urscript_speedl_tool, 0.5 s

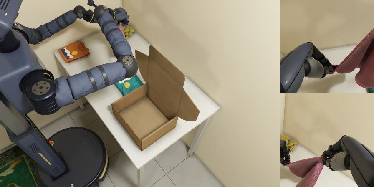R -115 780 1052, 3 95 32, 68 -26 69, 0, tips 16 41 125, 23 53 126, 4 50 126, -13 47 122, -28 49 109. L -186 934 1158, 46 81 -36, -72 9 -69, 0, tips 15 -39 125, 17 -51 125, 4 -51 126, -13 -47 122, -28 -49 109. Base. Camera 1933, 0 81 59, 100 0 0

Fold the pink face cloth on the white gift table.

speedl(in_tool([0.001, 0.001, -0.002, 0.00, 0.00, 0.00]), a=5) # right
rq_move(255) # right
set_thumb([0.000, 0.000, 0.000]) # right
set_index([0.000, 0.000, 0.000]) # right
set_middle([0.000, 0.000, 0.000]) # right
set_ring([0.000, 0.000, 0.000]) # right
set_little([0.000, 0.000, 0.000]) # right
speedl(in_tool([-0.014, 0.001, -0.001, -0.05, 0.11, 0.01]), a=5) # left
rq_move(255) # left
set_thumb([-0.004, 0.036, 0.014]) # left
set_index([0.002, -0.026, 0.008]) # left
set_middle([-0.001, -0.024, 0.005]) # left
set_ring([-0.001, -0.019, 0.002]) # left
set_little([-0.003, -0.018, 0.002]) # left
set_base([0.000, 0.000, 0.000])
